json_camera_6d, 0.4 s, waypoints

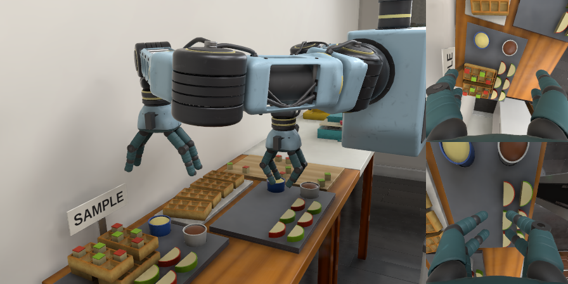R 181 94 1001, 4 96 27, 86 10 -50, 28, tips 19 -22 131, 19 22 131, -19 22 131, -19 -22 131. L -105 51 819, 5 96 28, 96 4 -29, 112, tips 19 71 128, 19 -71 128, -19 -71 128, -19 71 128. Base. Camera 1331, -4 -96 -28
{"right": {"position": [0.181, 0.094, 1.001], "rotation": [0.514, -0.257, 0.819, 0.857, 0.104, -0.505], "gripper": 0.028, "thumb": [0.019, -0.022, 0.131], "index": [0.019, 0.022, 0.131], "middle": [-0.019, 0.022, 0.131], "ring": [-0.019, -0.022, 0.131]}, "left": {"position": [-0.105, 0.051, 0.819], "rotation": [0.287, -0.278, 0.917, 0.957, 0.037, -0.288], "gripper": 0.112, "thumb": [0.019, 0.071, 0.128], "index": [0.019, -0.071, 0.128], "middle": [-0.019, -0.071, 0.128], "ring": [-0.019, 0.071, 0.128]}, "base": [0.000, 0.000, 0.000]}

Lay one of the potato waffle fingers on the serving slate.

{"right": {"position": [0.168, 0.079, 1.017], "rotation": [0.514, -0.261, 0.817, 0.857, 0.106, -0.505], "gripper": 0.028, "thumb": [0.019, -0.022, 0.131], "index": [0.019, 0.022, 0.131], "middle": [-0.019, 0.022, 0.131], "ring": [-0.019, -0.022, 0.131]}, "left": {"position": [-0.105, 0.051, 0.818], "rotation": [0.287, -0.278, 0.917, 0.957, 0.037, -0.288], "gripper": 0.112, "thumb": [0.019, 0.071, 0.128], "index": [0.019, -0.070, 0.128], "middle": [-0.019, -0.070, 0.128], "ring": [-0.019, 0.071, 0.128]}, "base": [0.000, 0.000, 0.000]}
